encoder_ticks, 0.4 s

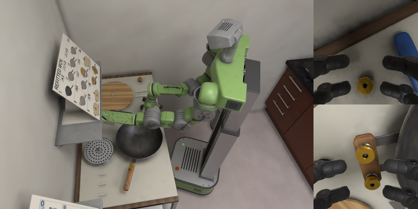R joints -44 -13 85 46 48 -143 11, 432 94 118, 19 -1 -98, 7 100 1, 41, tips 19 -29 131, 18 28 131, -18 28 131, -18 -28 131. L joints 10 35 40 17 29 -70 93, 784 293 48, 55 -4 -84, -7 -100 0, 36, tips 18 26 130, 18 -26 131, -18 -26 130, -18 26 131. Torso joints 668. Base. Camera 133 952 1327, 16 -61 -78, -96 -29 2
1545,1903,3012,2576,2590,420,2171,41,19,-29,131,18,28,131,-18,28,131,-18,-28,131,2167,2446,2503,2239,2373,1251,3101,36,18,26,130,18,-26,131,-18,-26,130,-18,26,131,668,0,0,2048

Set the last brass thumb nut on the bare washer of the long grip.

1545,1903,3013,2576,2590,419,2171,40,18,-28,131,18,28,131,-18,28,131,-18,-28,131,2167,2449,2468,2239,2363,1291,3082,36,19,26,131,18,-26,131,-18,-26,130,-18,26,131,668,0,0,2048
